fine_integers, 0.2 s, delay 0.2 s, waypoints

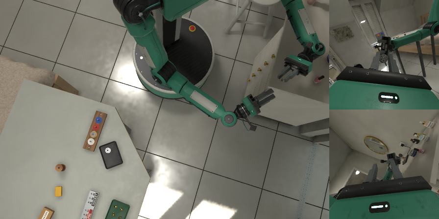R 597 106 962, 2 96 27, 45 23 -86, 40. L 563 202 950, 15 -98 11, -82 -19 -55, 24. Camera 597 -429 2179, -15 9 -99, 52 85 0
59714,10612,96229,-12787,-2873,-4179,4030,56283,20245,95001,9480,-14861,18077,2426

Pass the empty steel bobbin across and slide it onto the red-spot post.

60474,11747,98287,-11530,-837,-3453,4030,56172,18901,98698,7083,-13261,20677,1967
